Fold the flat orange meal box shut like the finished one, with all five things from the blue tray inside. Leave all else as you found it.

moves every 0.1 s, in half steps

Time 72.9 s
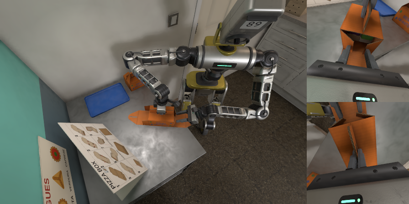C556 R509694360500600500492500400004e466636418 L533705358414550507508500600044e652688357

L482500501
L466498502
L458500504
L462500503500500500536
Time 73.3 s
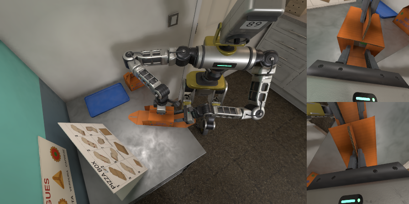C556 R509694360500600500492500400004e466636418 L526705358414550507508500600044e646688357

L476500502
hold
hold
L504500497
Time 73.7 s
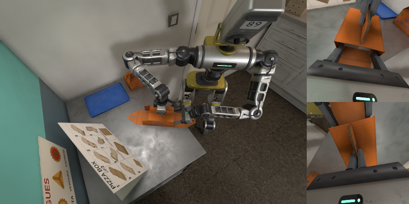C556 R509694360500600500491500400004e466636418 L524705359414550507508500600079e643688357

L520498496
L544498494500500500490
L580496491501500496481
L610496490501500492460
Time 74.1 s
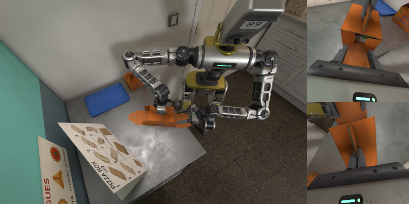C556 R509694360500600500491500400004e466636418 L537704357415552507508500600046e652688357

L630500490498500490466
L637508491498500488500
L624528491499502486500
L602548493501502486500
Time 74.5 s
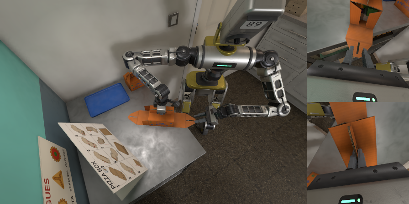C556 R509694360500600500491500400004e466636418 L565708355420559507508500600026e678683359

L558558497500500488500
L512562500500500490500
R500504500 L470554501
L446536504500500498500
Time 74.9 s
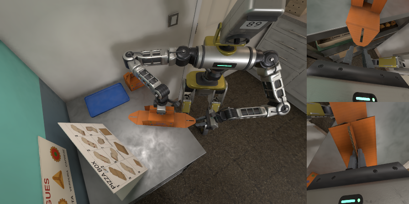C556 R509694360500600500491500400004e466636418 L565720355423564507509500600026e680684361

L456496504e459510485
L476454502
L476432500500500502500
L464426503501500504500
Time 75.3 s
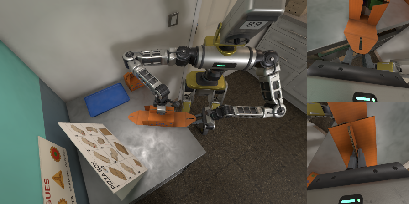C556 R509694360500600500491500400004e466636418 L558710356423563507508500600027e673684358

L452428503501500508500
L442432503500500512500
L438444505501500516500
L440456505501500518500
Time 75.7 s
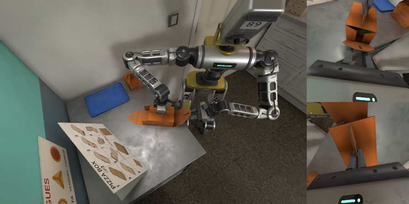C556 R509694360500600500491500400004e466636418 L545696357417555507509500600026e662684354

L442468505501500518500
L446478504501500518500
L462486503500500512500
L480494502501500506500
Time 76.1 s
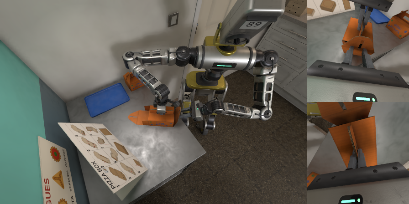C556 R509694360500600500491500400004e466636418 L536692358412546508509500600026e654686355

L490498500501500504500
hold
hold
hold
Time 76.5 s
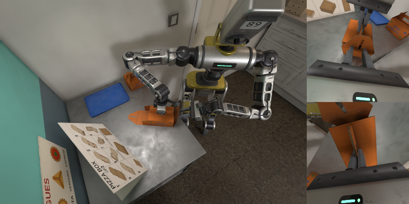C556 R509694360500600500491500400004e466636418 L535692358411545508509500600026e653686355

L491498504
R501502504 L481494506
L474492505499500496500
L474490503499498492500
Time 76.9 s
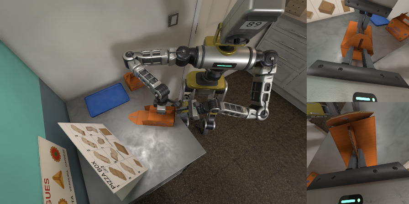C556 R509694360500600500491500400004e466636418 L531690359412547508509500600026e649686355

L474492503499500486500
L476494500499500482500
L478494502498500480500
L482496501498500480500
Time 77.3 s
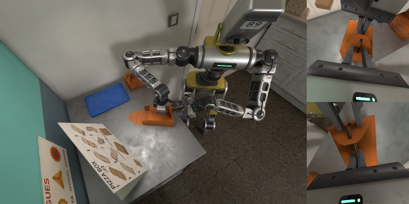C556 R509694360500600500491500400004e466636418 L526689359420559507509500600026e640681351

R504504501 L486496501
R504504501 L492498501500500498500
L498500500
hold
L502500500
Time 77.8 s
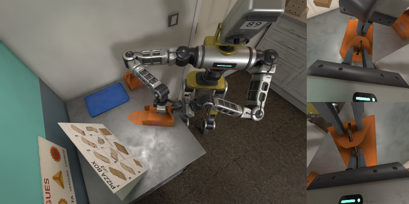C556 R509694360500600500491500400004e466636418 L525689359421561507509500600026e636679350

L524500498
R504504501500502500500 L548502495
R504498501500516500500 L542500496
R502492502500534500500 L524500500
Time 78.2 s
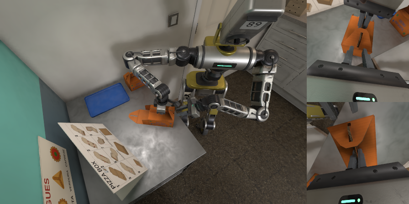C556 R509693361499600500483500401004e466636418 L533689358421561507509500600026e643680350

R500488500500550500500 L518500499500502502500
R500488500500562498500 L522502498500504502540
R500492498500576500500 L526502499500504502540
R498498500500586500500 L528504497501504504540
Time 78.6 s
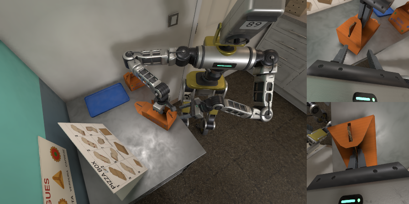C556 R509692361500600500436500423004e466636418 L538689358420560509511500599068e649680350

R500498500500594500500 L528506497501504504540
R500498500500600500500 L528506497501504506540
R500498500500606500500 L528506497501506506513
R500498500500610500500 L528510495501506506500
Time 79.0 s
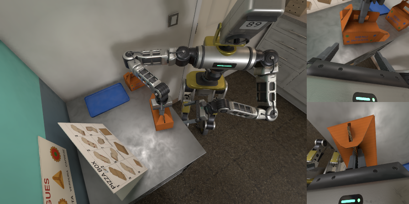C556 R509692361500600500400500490004e466636418 L544691357418556512515500599110e657682351

R500498500500610500500 L528510495501506504500
R502498500500610500500 L528512495501506504500
R500498500500608500500 L526514495501506506500
R500498500500604500500 L525514493501504506500
